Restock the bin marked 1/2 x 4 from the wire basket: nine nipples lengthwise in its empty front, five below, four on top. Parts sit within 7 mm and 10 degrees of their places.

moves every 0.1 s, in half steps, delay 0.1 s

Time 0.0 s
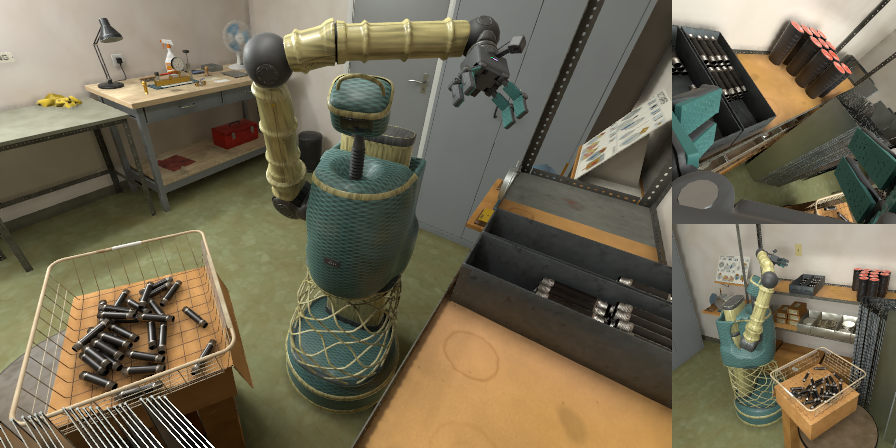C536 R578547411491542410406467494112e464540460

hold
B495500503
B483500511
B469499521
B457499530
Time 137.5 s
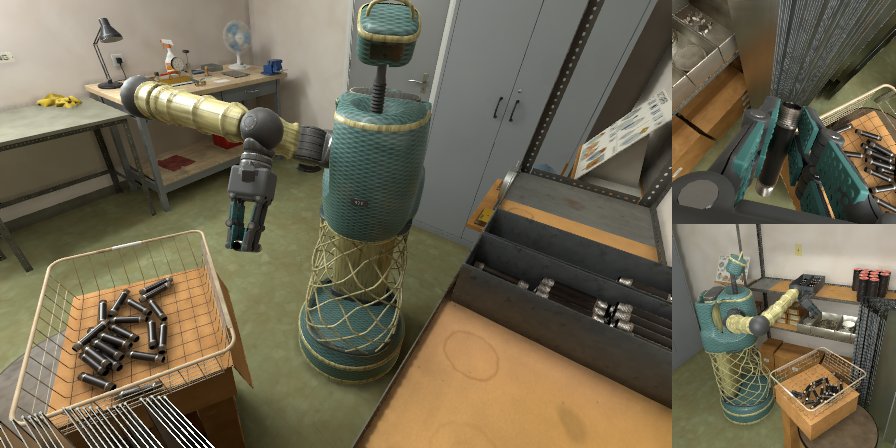C536 R463607378490577436402505521021e371573489

R601466471499470508500e547468436
R601466471499472508500e549470435
R601466471499470508500e553470437
R601466471499470508500e555470440
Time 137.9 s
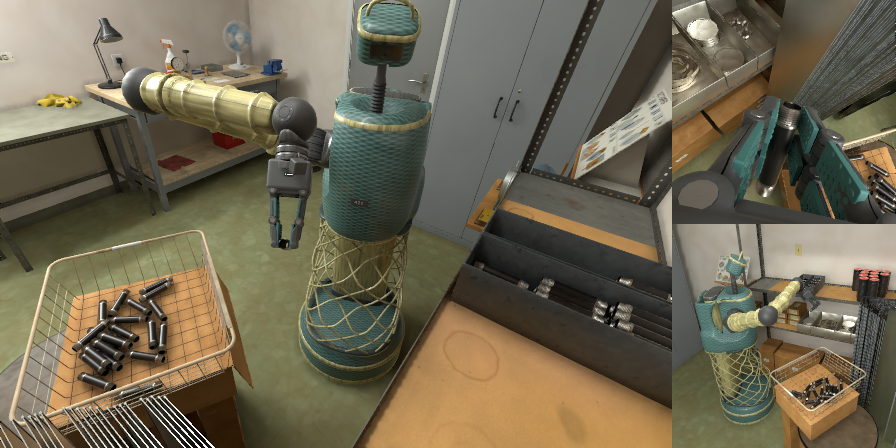C536 R482600373498576435400498502021e382564474

R601466471497470510500e559472442
R602468472499470508500e560474444
R602468472499470508500e563476444
R601468471500472510500e568478444
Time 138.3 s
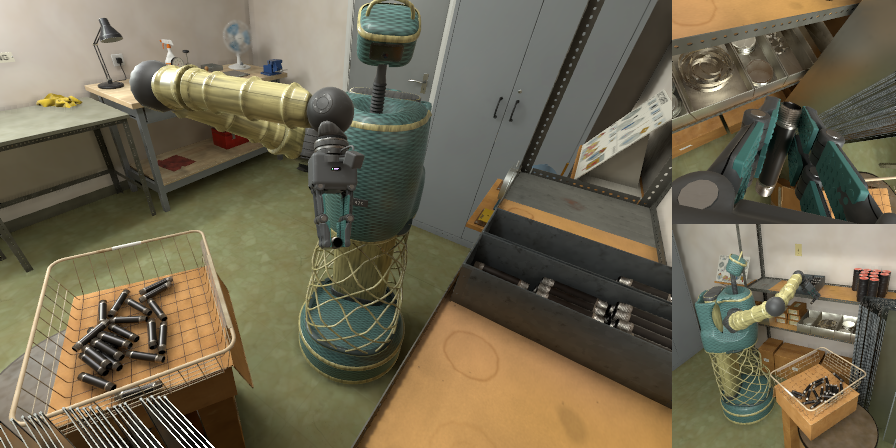C536 R508592365508576436403490476021e395558461

R601472471503470510500e571484441
R604476471504470509500
R604476471504470509500
R604478471506470511500
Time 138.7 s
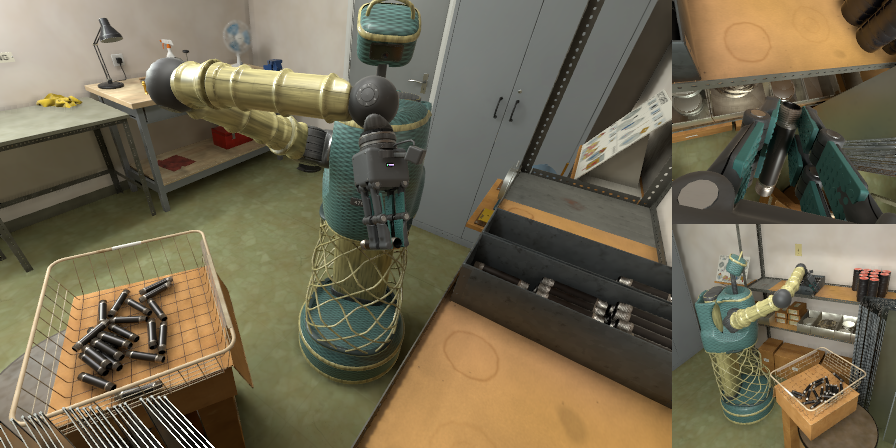C536 R530587359516579441412484455021e411553448

R603478474507468510500
R601482474508470511500
R589486475507474510500e584506451
R575488480506478508500
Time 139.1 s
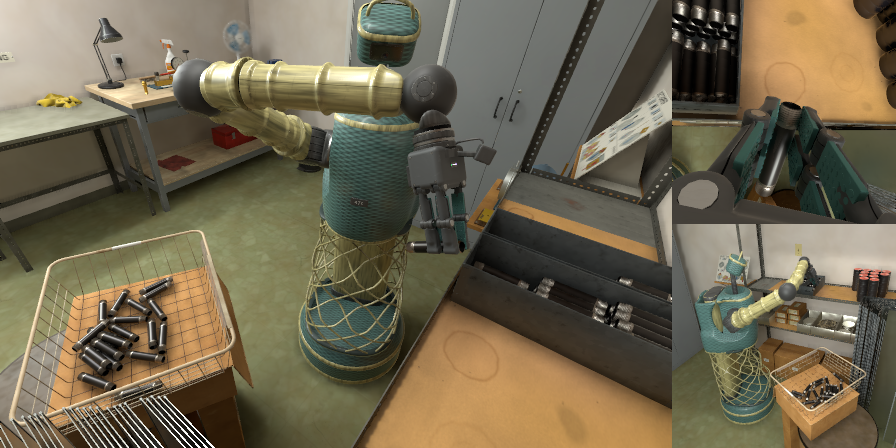C536 R552582353521584450426480435021e431551436

R552492486505484506500
R534492492502490503500
R516494498501494502500
hold
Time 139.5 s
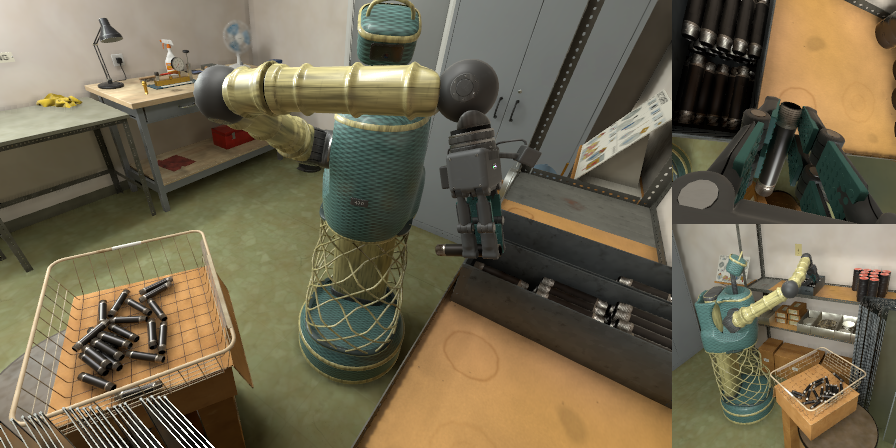C536 R563581350523587456435480427021e444552430

hold
hold
R500500500
hold
R500500500
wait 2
R507502502506500501500
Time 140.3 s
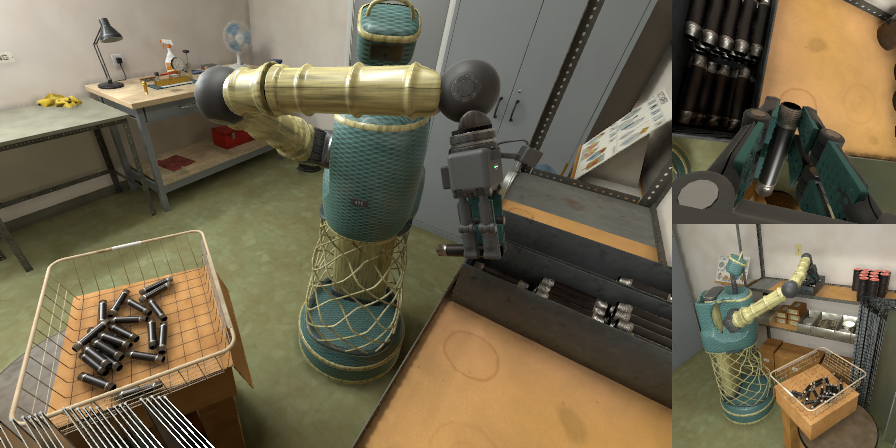C536 R563581350523587456435480427021e444552429

R516504505511498502500
R526508505518496504500
R535510506525496503500
R544512509532494506500
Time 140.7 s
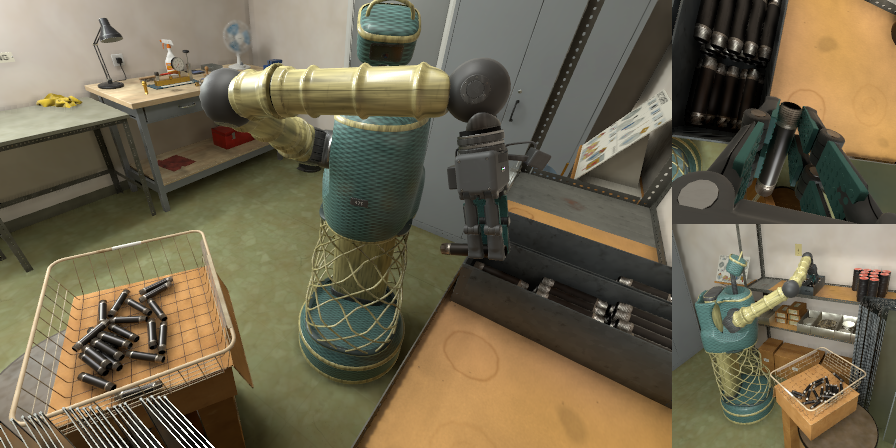C536 R566582351522591464436485424021e449553427

R547512509535494506500
R550512510535494506500
R550514510535494506500
R548516511536494505500
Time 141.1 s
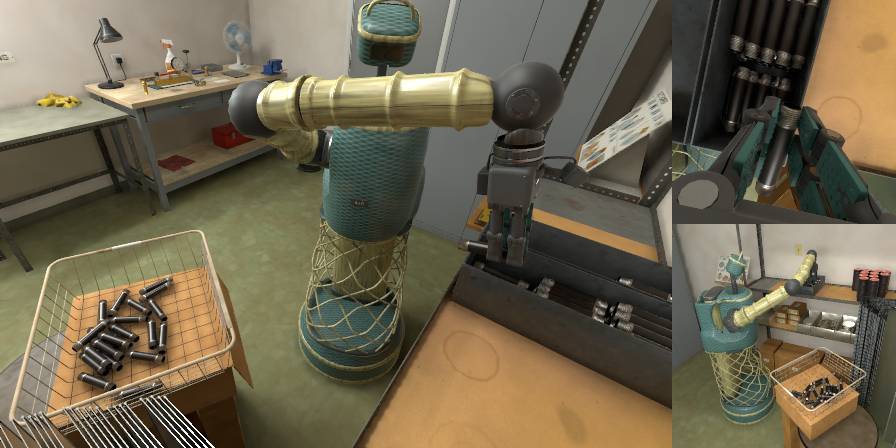C536 R576585353519598489440503420021e465557421

R546522510536494505500
R540540510534494502500
R533560510529496498500
R518564507521498494500
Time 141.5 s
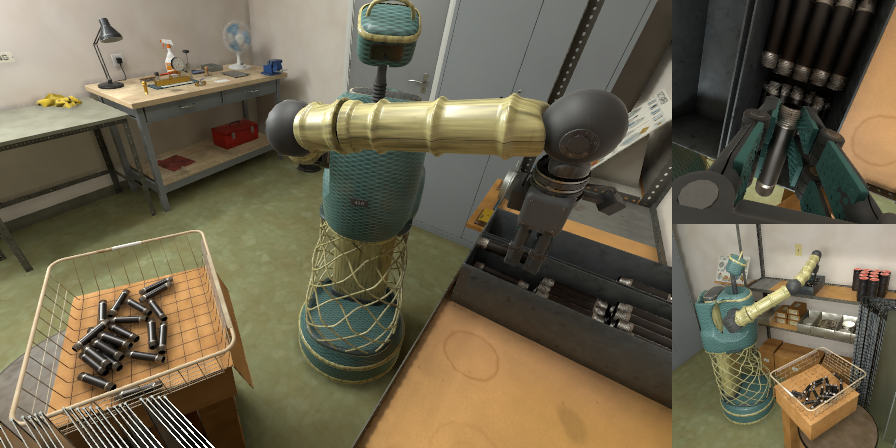C536 R586591355516597517443523421021e483565415

R505556504512500493500
R501542504506500495500
R501530504
R501524502
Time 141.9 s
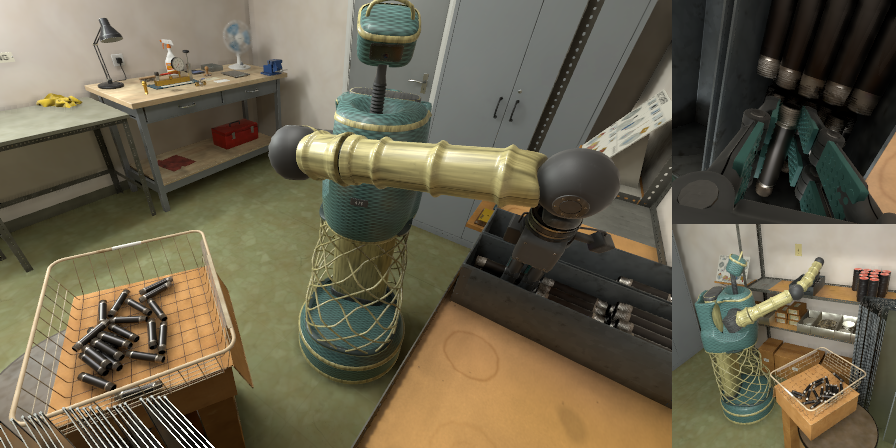C536 R589603356520594528445534424021e483575411

R500520500500500500510
R497510500500500500505
hold
R501500502
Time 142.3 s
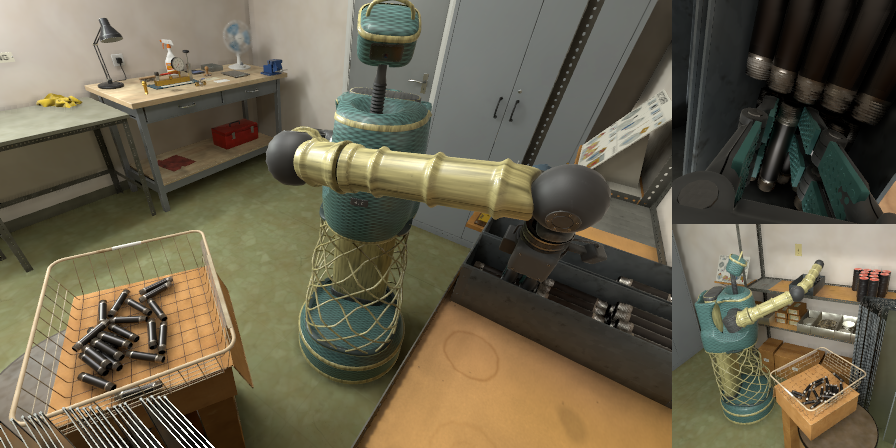C536 R589607356520594528445534424030e482577411

hold
hold
hold
R499484498
R498466497
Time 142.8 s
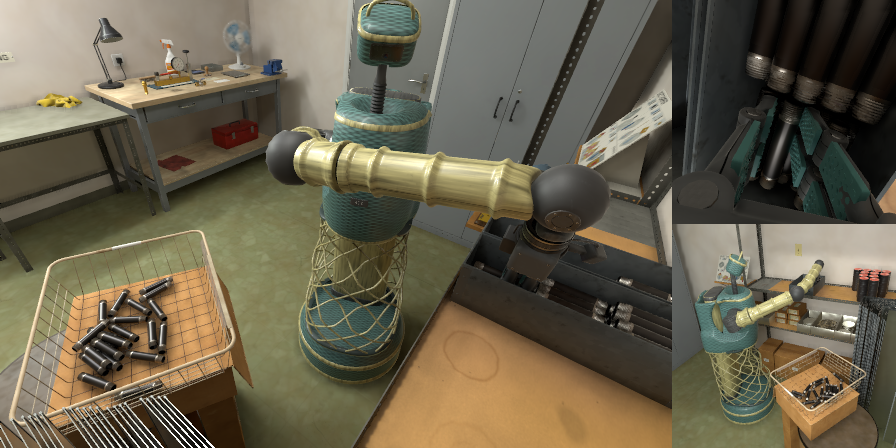C536 R589607356520594528445534423026e482577411

R495440496492500503500
R493424498483500508500
R484420502473502508500
R472428503465504504500
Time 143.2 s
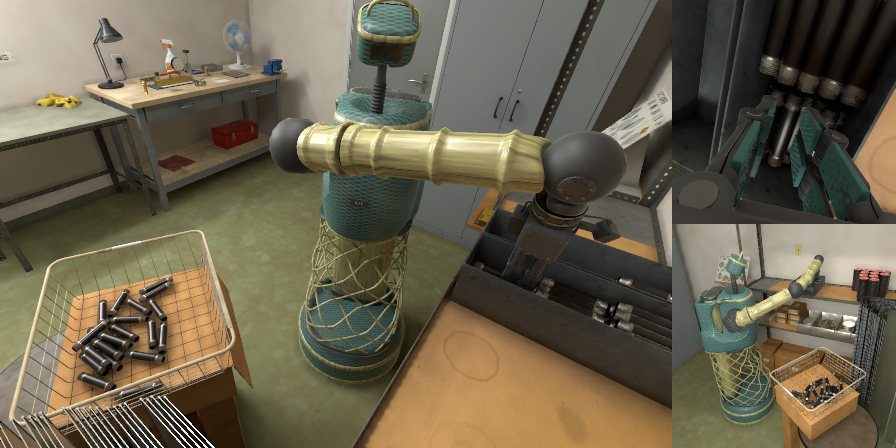C536 R588598355518595524445530422026e484569414

R458440502462506499500
R450456503464508495500
R446472506467512493500
R442484506468518491540
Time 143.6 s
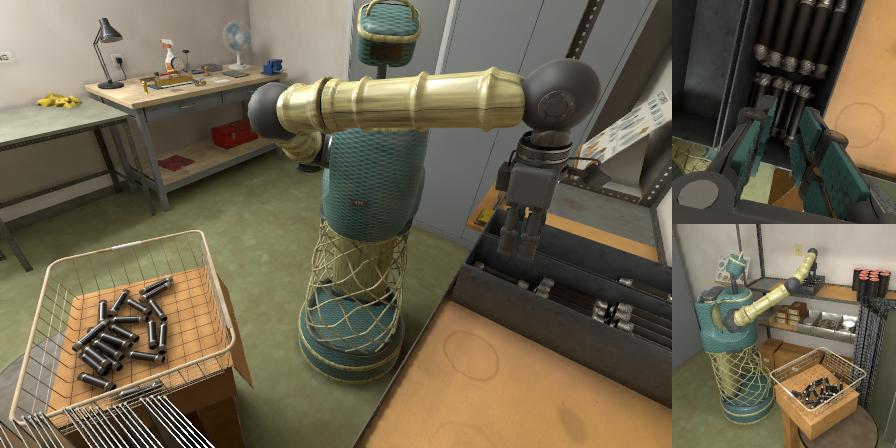C536 R579583356517598495441506420026e470556421

R436496508472522489500
R433506511476526488500e398492535
R430512511478528487500
R429516509480528487500
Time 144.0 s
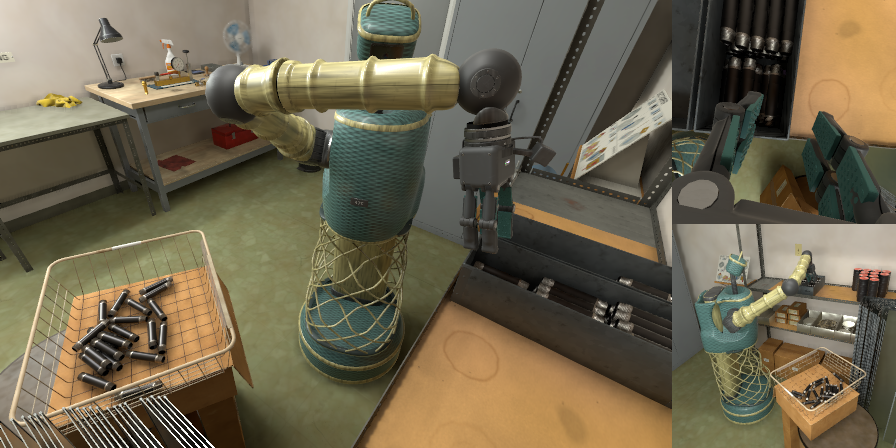C536 R566581358522593470428494431064e448551429

R426518511482528486500
R424520513482530486500
R418522512483532488500
R417524513486532488500
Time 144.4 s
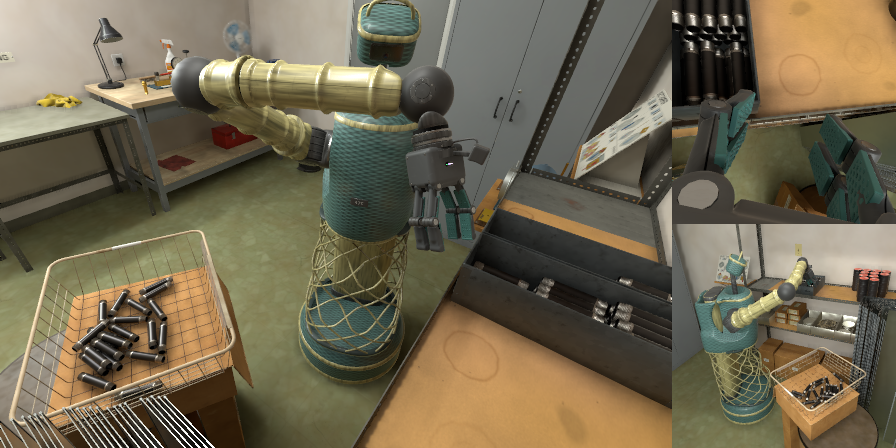C536 R549586360522584451414493449066e428550439

R412528514488532487500e424512545
R408532515492534486500
R405536514495534486500
R404538516498534487500
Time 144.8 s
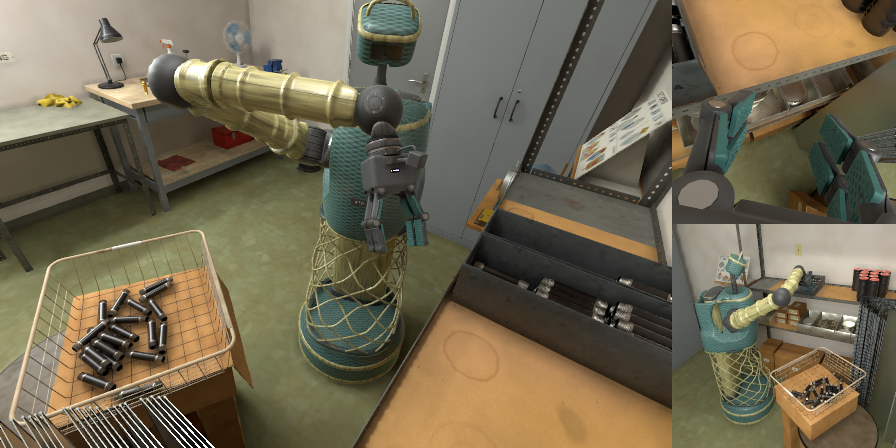C536 R530592363517577438404499473066e411552450

R402540517500534487500
R401542518502536486500e437530546
R401544518503536485500e438536544
R401544518505534486500e441536548
